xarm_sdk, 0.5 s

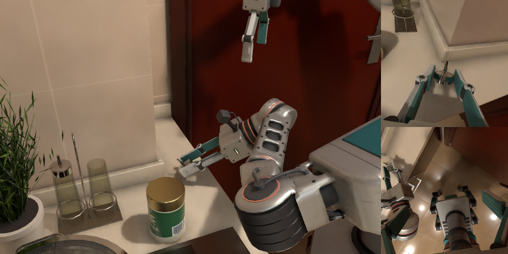R 495 8 294, 0 0 -100, 0 -100 0, 144. L 594 235 45, 78 25 -57, 33 -94 3, 42. Camera 288 930 629, 34 -78 -52, -92 -39 0
right.set_servo_cartesian([494.9, 7.8, 293.7, -180.0, 0.1, 0.0])
right.set_gripper_position(849)
left.set_servo_cartesian([594.1, 235.2, 45.3, 176.9, -54.9, 21.9])
left.set_gripper_position(247)

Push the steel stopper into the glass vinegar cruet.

right.set_servo_cartesian([495.0, 7.7, 293.6, -180.0, 0.1, 0.0])
left.set_servo_cartesian([580.8, 231.0, 28.1, 180.0, -74.9, 15.2])
left.set_gripper_position(189)
